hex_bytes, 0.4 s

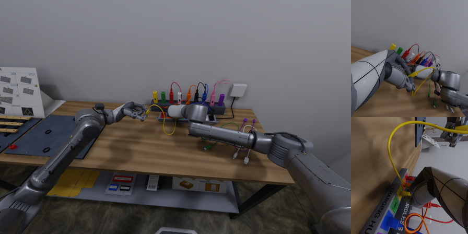R -2 499 584, 4 62 79, -100 -3 7, 3, tips 16 37 134, 17 64 135, 7 49 68, -12 47 60. L -131 395 449, 94 34 -7, -8 0 -100, 0, tips 18 -40 122, 19 -62 123, 7 -48 68, -11 -47 60. Base. Head 4 42. Camera 556, 0 67 74, 100 0 0

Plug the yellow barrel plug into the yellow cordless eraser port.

81E80181C800800800FFF8007FE8008008008008008008008008008007FE7FC801800800800FFF800800800800800800800800800800800800800800800800800
